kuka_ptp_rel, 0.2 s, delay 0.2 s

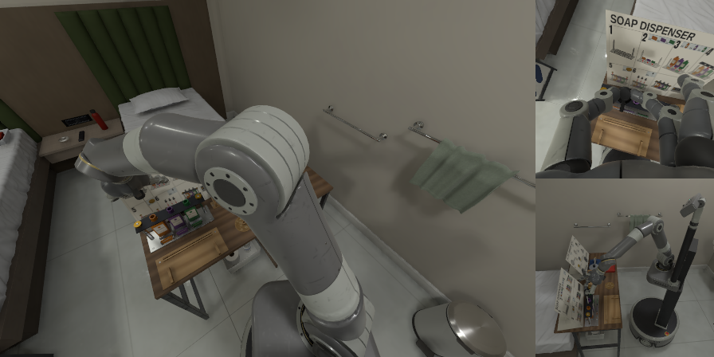R joints -51 23 9 92 -34 38 112, 472 581 319, 42 38 -82, 69 -73 2, 14, tips 0 -19 175, 30 95 176, 0 18 177, -30 95 176. Torso joints 761. Base. Camera 19 151 823, 67 -6 -74, -8 -100 0

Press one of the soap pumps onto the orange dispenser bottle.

PTP_REL {A1 -0.29, A2 0.17, A3 -0.12, A4 -0.03, A5 -0.22, A6 -0.08, A7 0.41}
GRIP(0.0)
